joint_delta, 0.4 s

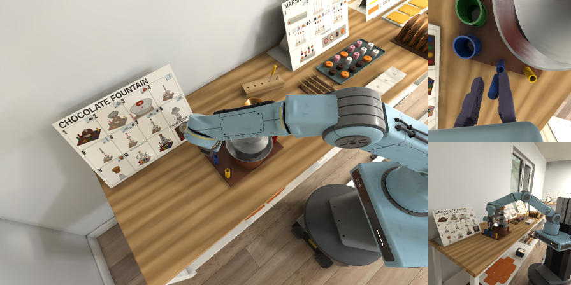R joints 6 55 -9 63 -31 80 -94, 683 -164 904, -13 -23 -96, -89 46 1, 24. Torso joints 489. Camera 659 190 1555, 4 -50 -87, -100 4 -7

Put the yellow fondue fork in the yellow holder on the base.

R495487498491491529488500
